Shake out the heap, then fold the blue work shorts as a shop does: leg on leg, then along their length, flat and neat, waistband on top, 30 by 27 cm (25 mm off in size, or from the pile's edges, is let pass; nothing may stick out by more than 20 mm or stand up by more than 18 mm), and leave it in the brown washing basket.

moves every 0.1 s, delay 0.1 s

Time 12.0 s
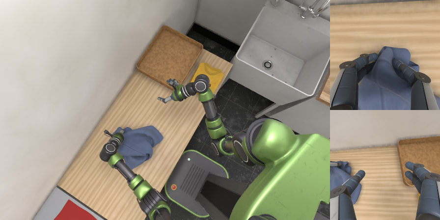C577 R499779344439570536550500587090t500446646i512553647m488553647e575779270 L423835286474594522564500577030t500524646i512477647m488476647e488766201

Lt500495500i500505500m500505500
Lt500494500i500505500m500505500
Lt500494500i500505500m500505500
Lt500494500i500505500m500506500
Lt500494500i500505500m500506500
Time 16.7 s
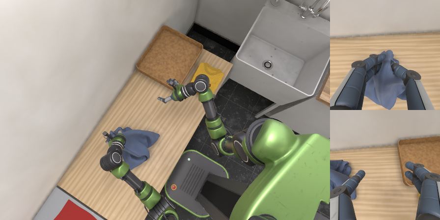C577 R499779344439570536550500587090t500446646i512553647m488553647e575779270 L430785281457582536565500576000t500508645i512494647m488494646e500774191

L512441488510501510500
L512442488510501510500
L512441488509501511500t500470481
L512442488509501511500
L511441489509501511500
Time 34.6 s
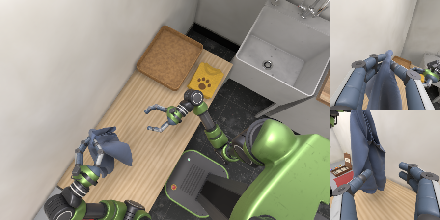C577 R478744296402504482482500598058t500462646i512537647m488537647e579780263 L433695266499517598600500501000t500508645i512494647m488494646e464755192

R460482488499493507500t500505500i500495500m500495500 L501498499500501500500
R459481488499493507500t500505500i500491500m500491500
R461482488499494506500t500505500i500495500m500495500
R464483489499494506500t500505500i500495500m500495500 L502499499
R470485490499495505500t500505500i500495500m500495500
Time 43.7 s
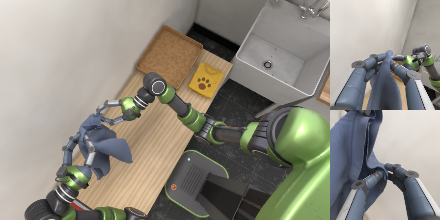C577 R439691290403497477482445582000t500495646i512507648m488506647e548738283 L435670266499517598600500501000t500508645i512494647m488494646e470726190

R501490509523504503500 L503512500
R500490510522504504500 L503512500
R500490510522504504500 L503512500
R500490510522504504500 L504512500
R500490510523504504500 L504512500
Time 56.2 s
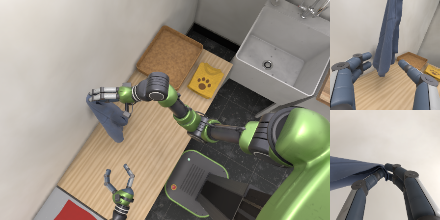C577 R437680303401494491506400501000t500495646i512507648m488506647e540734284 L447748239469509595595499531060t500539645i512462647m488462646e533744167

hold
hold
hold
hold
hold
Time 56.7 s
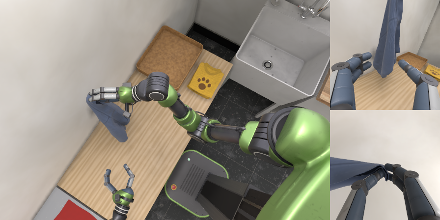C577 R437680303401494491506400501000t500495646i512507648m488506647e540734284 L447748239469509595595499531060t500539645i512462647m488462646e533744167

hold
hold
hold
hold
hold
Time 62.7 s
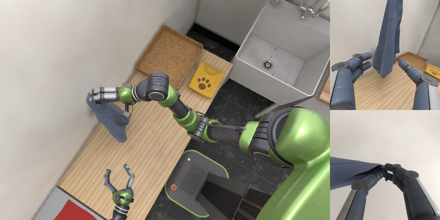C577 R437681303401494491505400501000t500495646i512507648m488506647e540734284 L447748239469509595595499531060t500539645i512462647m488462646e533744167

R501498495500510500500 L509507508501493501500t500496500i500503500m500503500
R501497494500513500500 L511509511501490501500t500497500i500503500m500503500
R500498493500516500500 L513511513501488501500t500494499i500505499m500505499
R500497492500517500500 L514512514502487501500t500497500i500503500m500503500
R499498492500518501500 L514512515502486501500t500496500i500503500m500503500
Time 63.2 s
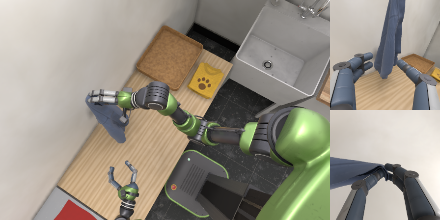C577 R437680302400495508505400500000t500495646i512507648m488506647e540735279 L450751244457507590590500543050t500534645i512467646m488466646e541743163

R499497492500519501500 L514513516502486502500t500492499i500507499m500507499
R499498492500519501500 L514513516502485502500t500499500i500501500m500501500
R499497492500519500500 L515514516502485502500t500494499i500505499m500505499
R499498492500519500500 L515514515502485501500t500502501i500500501m500500501
R499497492500519500500 L515513515502486501500t500500501i500502501m500502501
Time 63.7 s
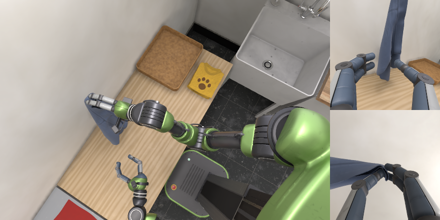C577 R436680300406495533505400499000t500495646i512507648m488506647e538735272 L454757250440503580580500560040t500528644i512471646m488471646e549740154

R499497492500520500500 L515513515501486501500t500498500i500502500m500501500
R499497492500519500500 L514513516501486502500t500498500i500502500m500503500
R499497492500519500500 L514513515501486501500t500496499i500503499m500504499
R500498493501517501500 L513513514502487501500t500499500i500501500m500502500
R500498494501515501500 L511510512501489501500t500497500i500502500m500502500
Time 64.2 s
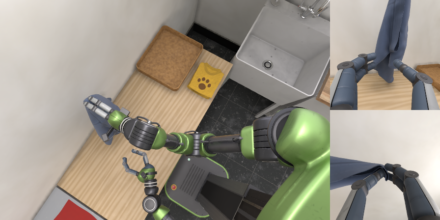C577 R435679297417495556504400498000t500495646i512507648m488506647e534733265 L459762256426501567567500574035t500526645i512474646m488474646e545739144

R500498496500511501500 L509509509501492501500t500501501i500499501m500499501
R501498497500507500500 L507505506500495501500t500497500i500502500m500502500
Lt500501500i500500501m500500501
L503501502t500501500i500501500
R502499500 Lm500499500
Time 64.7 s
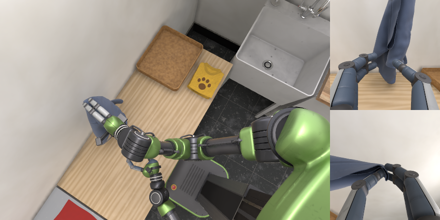C577 R435679296423495564504400497000t500495646i512507648m488506647e532732262 L461764259421500562562500579034t500526645i512474647m488474647e541739142

hold
hold
hold
hold
hold
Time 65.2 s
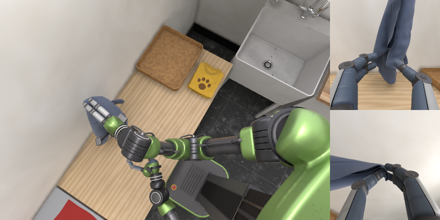C577 R435679297423495564504400497000t500495646i512507648m488506647e532732262 L461764259421500562562500579035t500527645i512474647m488474647e541739142

R502498500
hold
hold
hold
R502499500
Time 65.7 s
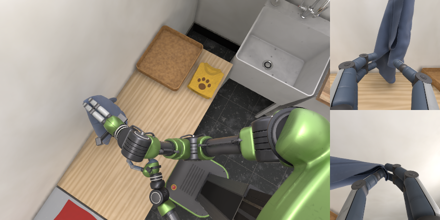C577 R435679297423495564504400497000t500495646i512507648m488506647e532732262 L461764259421500562562500579035t500527645i512474647m488474647e541739142

hold
hold
hold
hold
hold
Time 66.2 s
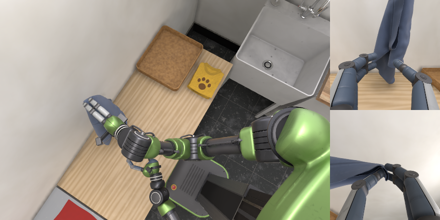C577 R435679297423495564504400497000t500495646i512507648m488506647e532732262 L461764259421500562562500579035t500527645i512474647m488474647e541739142

hold
hold
hold
hold
hold
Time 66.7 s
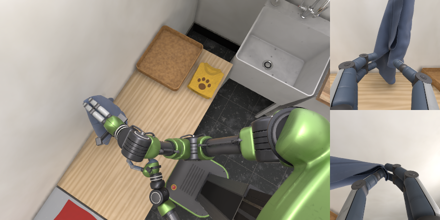C577 R435679297423495564504400497000t500495646i512507648m488506647e532732262 L461764259421500562562500579035t500527645i512474647m488474647e541739142

hold
hold
hold
hold
hold
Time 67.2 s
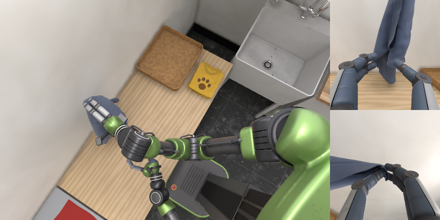C577 R435679297423495564504400497000t500495646i512507648m488506647e532732262 L461764259421500562562500579035t500527645i512474647m488474647e541739142

hold
hold
hold
hold
hold
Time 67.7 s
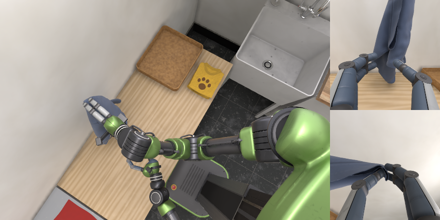C577 R435679297423495564504400497000t500495646i512507648m488506647e532732262 L461764259421500562562500579035t500527645i512474647m488474647e541739142

hold
hold
hold
hold
hold
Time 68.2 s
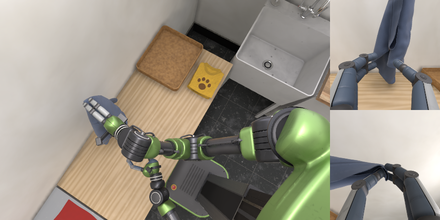C577 R435679297423495564504400497000t500495646i512507648m488506647e532732262 L461764259421500562562500579035t500527645i512474647m488474647e541739142

hold
hold
hold
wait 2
L500499504
L498498509
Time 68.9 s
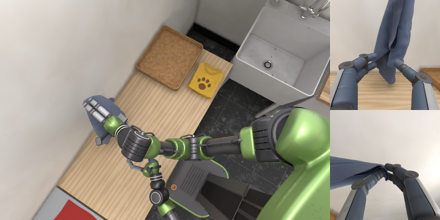C577 R435679297423495564504400497000t500495646i512507648m488506647e532732262 L461764259421500562562500579035t500527645i512474647m488474647e541739142

L495498516
L493498521
L490498525
L488498526
L486497527
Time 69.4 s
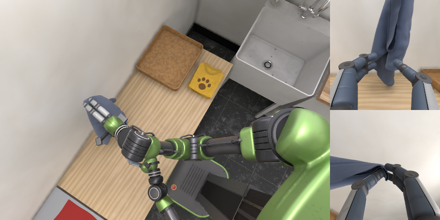C577 R435679297423495564504400497000t500495646i512507648m488506647e532732262 L458764266421499562562500579035t500527645i512474647m488474647e536742148

L485497526
L484497525
L482498524
L481498523
L479498523
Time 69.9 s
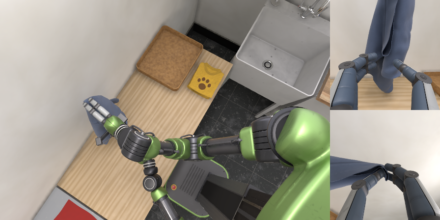C577 R435679297423495564504400497000t500495646i512507648m488506647e532732262 L451763275421499561561500579035t500527645i512474647m488474647e530744158

L478498522
L477498520
L477499515
L477499510
L480499504
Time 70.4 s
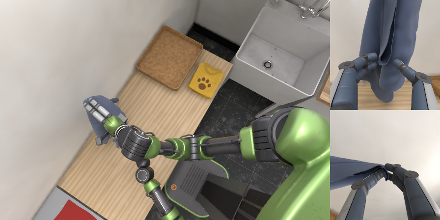C577 R435679297423495564504400497000t500495646i512507648m488506647e532732262 L442763283421499562562500579035t500527645i512474647m488474647e524745167

L483500500
L489499499
hold
hold
hold
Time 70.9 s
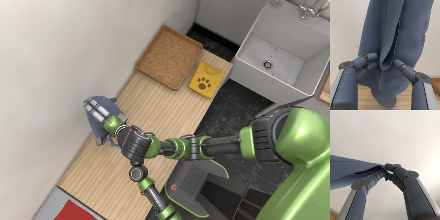C577 R435679297423495564504400497000t500495646i512507648m488506647e532732262 L436763284421499562562500579035t500527645i512474647m488474647e522745170

hold
hold
hold
hold
hold
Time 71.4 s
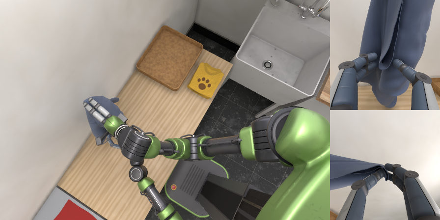C577 R435679297423495564504400497000t500495646i512507648m488506647e532732262 L436763284421500562562500579035t500527645i512474647m488474647e522745170

hold
hold
hold
hold
hold
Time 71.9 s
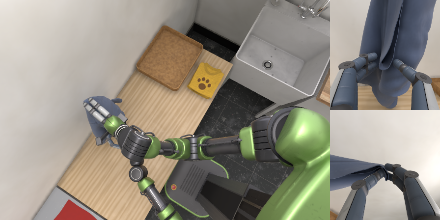C577 R435679297423495564504400497000t500495646i512507648m488506647e532732262 L436763284421500562562500579035t500527645i512474647m488474647e522745170

hold
hold
hold
hold
hold
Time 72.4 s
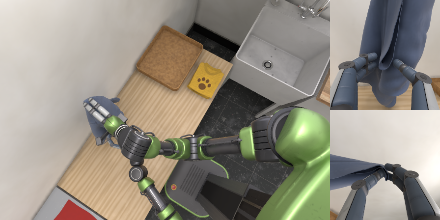C577 R435679297423495564504400497000t500495646i512507648m488506647e532732262 L436763284421500562562500579035t500527645i512474647m488474647e522745170

hold
hold
hold
hold
hold
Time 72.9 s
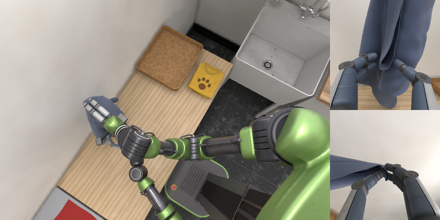C577 R435679297423495564504400497000t500495646i512507648m488506647e532732262 L436763284421500562562500579035t500527645i512474647m488474647e522745170

hold
hold
hold
hold
hold
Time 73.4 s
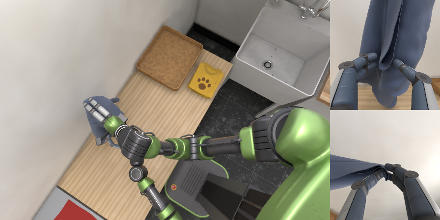C577 R435679297423495564504400497000t500495646i512507648m488506647e532732262 L436763284421500562562500579035t500527645i512474647m488474647e522745170

hold
hold
hold
hold
hold
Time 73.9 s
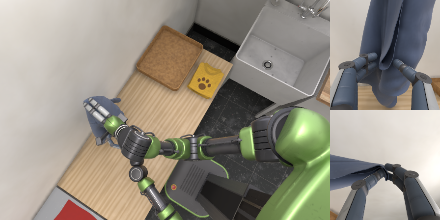C577 R435679297423495564504400497000t500495646i512507648m488506647e532732262 L436763284421500562562500579035t500527645i512474647m488474647e522745170

hold
hold
hold
hold
hold
L498499501
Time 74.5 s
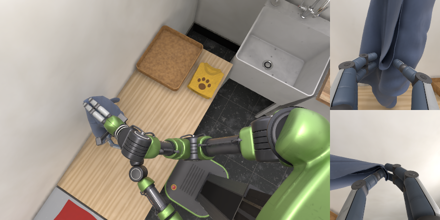C577 R435679297423495564504400497000t500495646i512507648m488506647e532732262 L436763284421500562562500579035t500527645i512474647m488474647e522745170

L494499502t500496499i500504499m500504499
L491499503t500497500i500504500m500503500
L490499503t500494499i500505499m500505499
Lt500486495i500511497m500511497
L497499501t500498500i500502500m500502500
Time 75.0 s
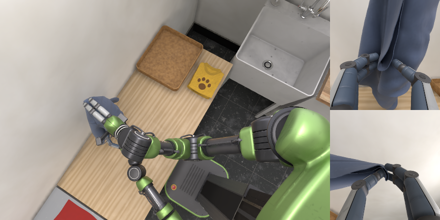C577 R435679297423495564504400497000t500495646i512507648m488506647e532732262 L433762285421499562562500579027t500522645i512479646m488478646e520745172

Lt500497500i500503500m500503500
Lt500496499i500504499m500504499
Lt500484494i500513496m500513496
Lt500476488i500520492m500520492
Lt500480490i500518493m500518493
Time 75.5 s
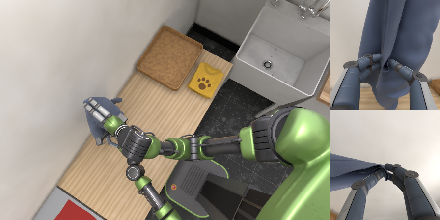C577 R435679297423495564504400497000t500495646i512507648m488506647e532732262 L432762285421500562562500579002t500508640i512490643m488488643e520745172

Lt500485493i500515494m500514495
hold
Lt500485492i500515494m500513495
Lt500484491i500516493m500514494
Lt500483491i500517493
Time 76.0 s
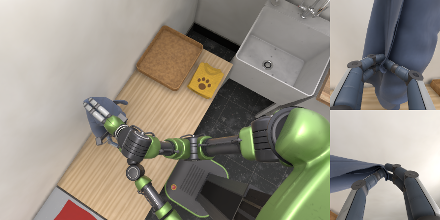C577 R435679297423495564504400497000t500495646i512507648m488506647e532732262 L432762285421500562562500579000t500505640i512492644m488493643e520745172

hold
Li500517492m500515493
Lt500482490
hold
Li500518492
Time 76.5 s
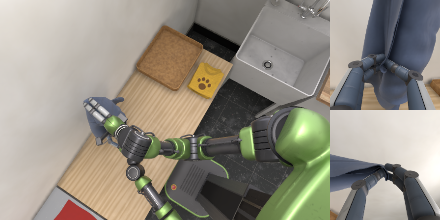C577 R435679297423495564504400497000t500495646i512507648m488506647e532732262 L432762285421500562562500579000t500506641i512492644m488493644e520745172

Lm500516492
Li500518491
Lt500481489
hold
hold
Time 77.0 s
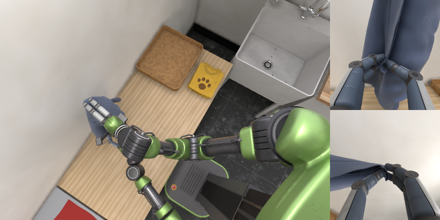C577 R435679297423495564504400497000t500495646i512507648m488506647e532732262 L432762285421500562562500579000t500506641i512493644m488493644e520745172

hold
hold
hold
hold
hold
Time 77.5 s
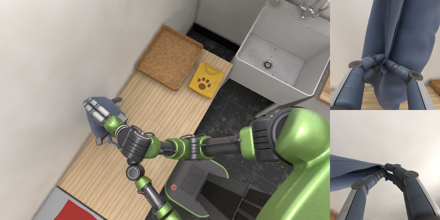C577 R435679297423495564504400497000t500495646i512507648m488506647e532732262 L432762285421500562562500579000t500506641i512493644m488493644e520745172

hold
hold
hold
hold
hold
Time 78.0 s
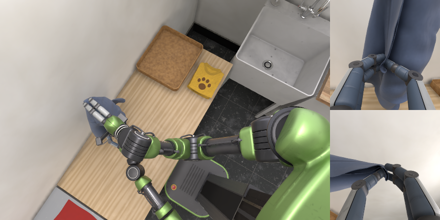C577 R435679297423495564504400497000t500495646i512507648m488506647e532732262 L432762285421500562562500579000t500506641i512493644m488493644e520745172

hold
hold
hold
hold
hold
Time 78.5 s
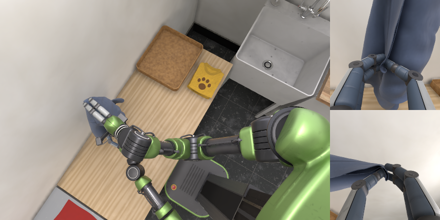C577 R435679297423495564504400497000t500495646i512507648m488506647e532732262 L432762285421500562562500579000t500506641i512493644m488493644e520745172

hold
hold
hold
hold
hold
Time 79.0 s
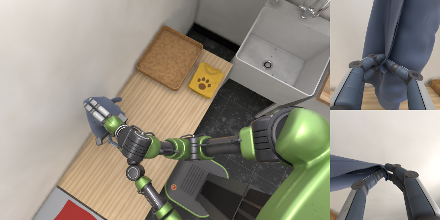C577 R435679297423495564504400497000t500495646i512507648m488506647e532732262 L432762285421500562562500579000t500506641i512493644m488493644e520745172

hold
hold
hold
hold
hold
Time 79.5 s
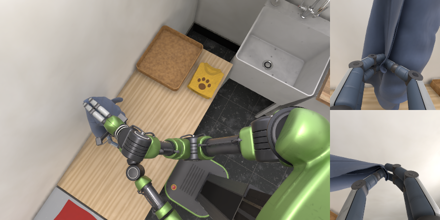C577 R435679297423495564504400497000t500495646i512507648m488506647e532732262 L432762285421500562562500579000t500506641i512493644m488493644e520745172

hold
hold
hold
hold
hold
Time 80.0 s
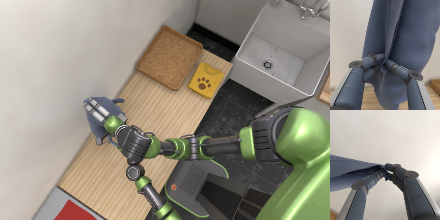C577 R435679297423495564504400497000t500495646i512507648m488506647e532732262 L432762285421500562562500579000t500506641i512493644m488493644e520745172

R503499501 L499498497498500501500
R504500503500499500500 L497497493495500503500
R506501505 L495494487491500506500
R508502507499498499500 L493492483488500508500
R509503509499498499500 L491488479485500510500
R511504510499497499500 L488485476484500511500
